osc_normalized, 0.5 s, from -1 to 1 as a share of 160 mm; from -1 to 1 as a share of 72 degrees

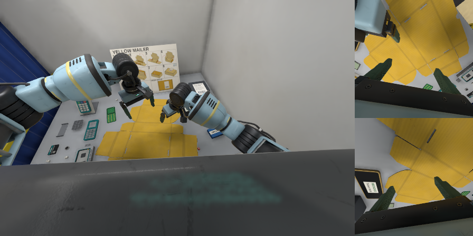R 493 14 926, 24 24 -94, -60 80 5, 103. L 460 146 1019, -2 -2 -100, -59 81 0, 110. Base. Camera 83 -4 1436, 61 -3 -79, -5 -100 0

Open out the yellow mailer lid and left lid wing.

[-0.628, 0.495, -0.056, 0.060, -0.102, -0.128, -0.80, 0.161, 0.192, -0.161, 0.004, 0.012, 0.452, -1.00, 0.000, 0.000, 0.000]
